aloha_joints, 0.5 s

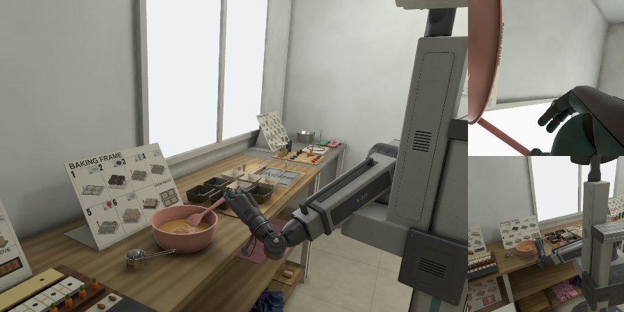R joints -69 65 35 -123 -90 73, 429 402 156, 85 -52 3, 31 56 77, 30, tips 14 25 122, 24 70 123, 6 70 123, -9 32 78, -18 32 70. Torso joints 615. Base. Camera -259 1168 570, 65 -72 -25, -74 -68 4
[-1.201, 1.128, 0.035, -2.145, -1.568, 1.268, 0.33, 0.014, 0.025, 0.122, 0.024, 0.070, 0.123, 0.006, 0.070, 0.123, -0.009, 0.032, 0.078, -0.018, 0.032, 0.070, 0.615, 0.000, 0.000, 0.000]

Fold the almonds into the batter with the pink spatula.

[-1.200, 1.139, 0.033, -2.144, -1.561, 1.259, 0.32, 0.015, 0.026, 0.122, 0.024, 0.070, 0.123, 0.007, 0.070, 0.123, -0.009, 0.032, 0.078, -0.018, 0.032, 0.071, 0.596, 0.000, 0.000, 0.000]
